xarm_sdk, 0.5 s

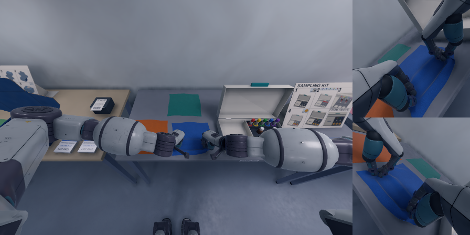R 452 -182 19, 0 0 -100, 94 35 0, 0, tips 20 59 149, 31 67 153, 6 66 152. L 456 -10 21, 0 0 -100, -94 34 0, 0, tips 21 -46 153, 30 -65 155, 6 -66 155. Base. Head 0 50. Camera 132 0 672, 64 0 -77, 0 -100 0
right.set_servo_cartesian([452.2, -182.0, 18.7, 179.8, -0.2, 110.4])
right.set_gripper_position(0)
right.move_thumb(19.8, 59.5, 148.6)
right.move_index(31.0, 67.2, 153.2)
right.move_middle(6.2, 65.9, 152.1)
left.set_servo_cartesian([455.9, -9.6, 20.7, 179.9, 0.2, -109.7])
left.set_gripper_position(0)
left.move_thumb(21.3, -45.9, 153.4)
left.move_index(29.6, -64.9, 155.1)
left.move_middle(5.8, -66.0, 154.7)
base.move(0.0, 0.0, 0.0)
head.move(0.0, 50.0)

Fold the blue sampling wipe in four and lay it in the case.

right.set_servo_cartesian([452.2, -182.0, 15.5, 180.0, -0.1, 110.4])
right.move_thumb(24.9, 74.0, 141.9)
right.move_index(29.4, 53.2, 147.3)
right.move_middle(6.6, 61.6, 149.9)
left.set_servo_cartesian([456.0, -8.5, 17.7, 179.6, 0.3, -109.7])
left.move_thumb(22.0, -57.5, 151.6)
left.move_index(29.7, -58.0, 153.0)
left.move_middle(5.7, -59.1, 154.0)
base.move(0.1, 0.1, 0.0)
head.move(-0.1, 50.0)
